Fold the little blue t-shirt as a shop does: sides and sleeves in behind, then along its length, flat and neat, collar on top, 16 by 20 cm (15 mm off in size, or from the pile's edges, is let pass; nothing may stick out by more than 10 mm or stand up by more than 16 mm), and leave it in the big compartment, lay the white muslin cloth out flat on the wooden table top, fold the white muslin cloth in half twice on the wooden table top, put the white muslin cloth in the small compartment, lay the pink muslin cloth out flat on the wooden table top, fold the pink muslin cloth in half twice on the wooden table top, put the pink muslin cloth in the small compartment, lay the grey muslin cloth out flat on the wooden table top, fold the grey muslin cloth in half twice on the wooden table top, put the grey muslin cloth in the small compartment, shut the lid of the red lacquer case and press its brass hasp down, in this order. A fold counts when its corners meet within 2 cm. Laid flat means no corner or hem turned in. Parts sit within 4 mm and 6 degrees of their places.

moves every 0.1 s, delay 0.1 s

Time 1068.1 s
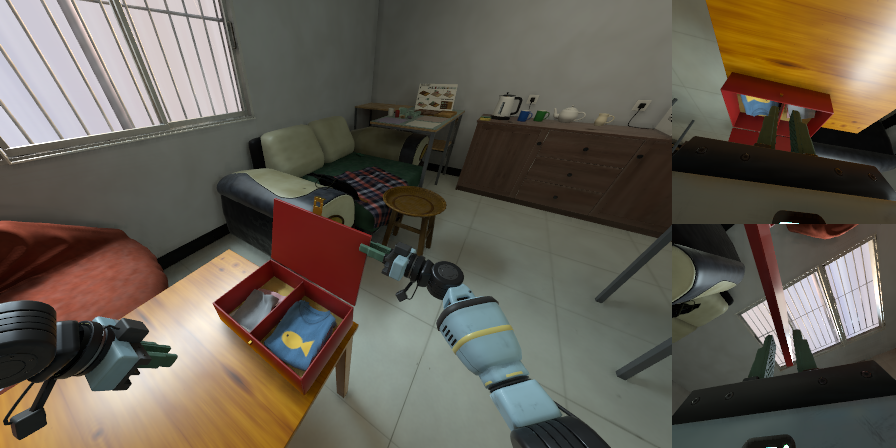C535 R518607370418500557445474421025e575608263 L419616303524591535418500557017e354566226 E505535

hold
hold
R499499498501500499497
R498498496502500498492
R496498493503500498500
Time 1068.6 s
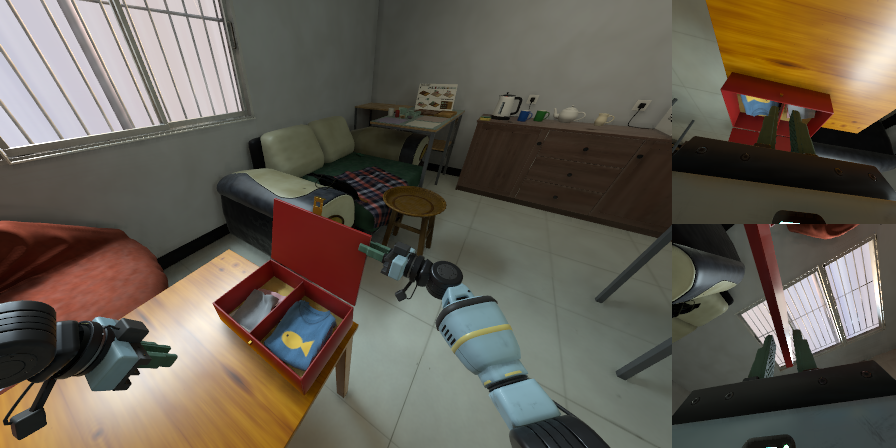C535 R518607370418500557445476420017e575609263 L419616303524591535418500557017e354566226 E505535

R494498491504500497500
R492498490505500495500
R492498490506500495500
R492498489505499495500
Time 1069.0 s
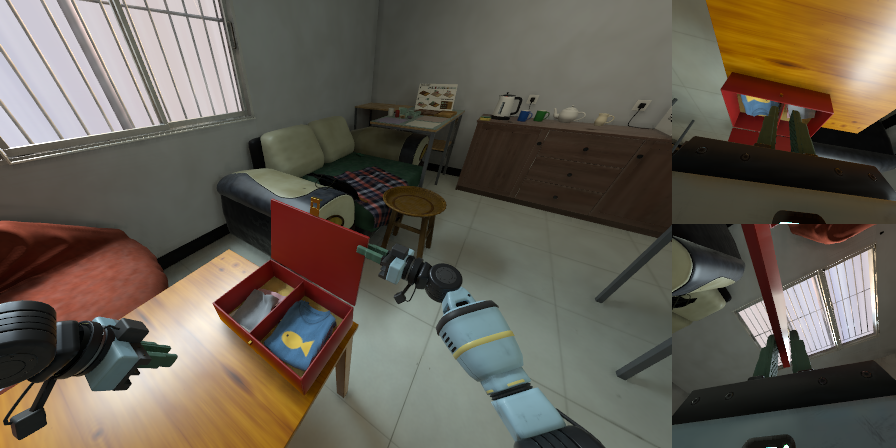C535 R515606366418501557443485419017e576611260 L419616303524591535418500557017e354566226 E505535

R493499489505500495500
R493499489505500495500
R492500489504500494500
R492499490504500494500
